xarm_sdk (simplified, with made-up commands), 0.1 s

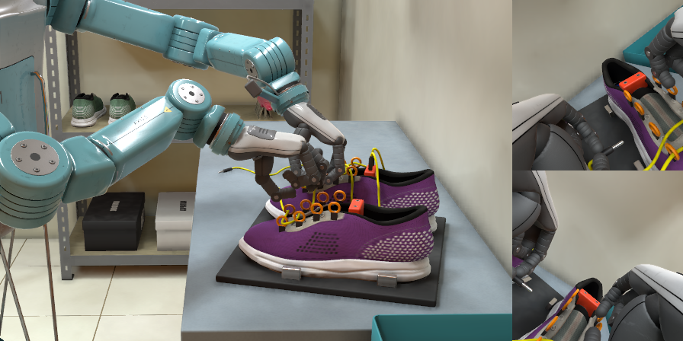R 612 17 124, 40 12 -91, 91 4 41, 7, tips 18 31 106, 18 63 108, 6 43 74. L 611 127 104, -4 -29 -96, -100 1 4, 0, tips 18 -36 106, 19 -52 108, 7 -45 63. Base. Camera 834 -1166 555, -23 92 -31, 97 24 1
right.set_servo_cartesian([612.2, 17.3, 124.4, 155.8, -5.5, 94.7])
right.set_gripper_position(58)
right.move_thumb(18.0, 31.5, 106.0)
right.move_index(18.2, 63.0, 107.7)
right.move_middle(6.2, 43.1, 73.7)
left.set_servo_cartesian([610.6, 127.1, 104.2, 177.7, -17.0, -89.8])
left.set_gripper_position(0)
left.move_thumb(17.6, -35.9, 106.1)
left.move_index(19.3, -51.8, 108.4)
left.move_middle(6.9, -44.7, 63.2)
base.move(0.0, 0.0, 0.0)

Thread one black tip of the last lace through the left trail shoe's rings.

right.set_servo_cartesian([612.0, 33.3, 113.4, 155.9, -5.6, 94.6])
right.set_gripper_position(61)
right.move_thumb(18.0, 31.6, 106.0)
right.move_index(18.1, 62.9, 107.6)
right.move_middle(6.2, 43.9, 73.2)
left.set_servo_cartesian([609.9, 99.1, 91.2, 177.9, -16.9, -89.7])
left.move_thumb(18.8, -46.6, 100.8)
left.move_index(21.6, -40.8, 99.6)
left.move_middle(6.9, -44.4, 63.6)
